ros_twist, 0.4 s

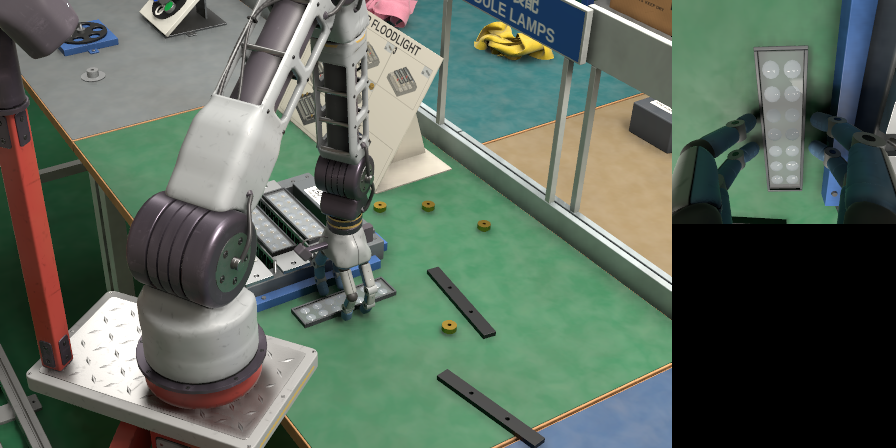R 641 -39 15, 0 0 -100, 59 81 0, 60, tips 19 -38 147, 18 38 146, -18 37 146, -18 -38 146. Base. Camera -666 -590 1128, 76 33 -56, 40 -92 0

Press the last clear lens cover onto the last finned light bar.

twist: {linear: {x: 0.000, y: 0.000, z: 0.000}, angular: {x: 0.00, y: 0.00, z: 0.00}}
gripper: {position: 0.049}
thumb: {thumb_x: 0.000, thumb_y: 0.016, thumb_z: 0.000}
index: {index_x: 0.000, index_y: -0.014, index_z: -0.001}
middle: {middle_x: 0.000, middle_y: -0.014, middle_z: -0.001}
ring: {ring_x: 0.000, ring_y: 0.016, ring_z: 0.000}
cmd_vel: {linear: {x: 0.000, y: 0.000}, angular: {z: 0.000}}
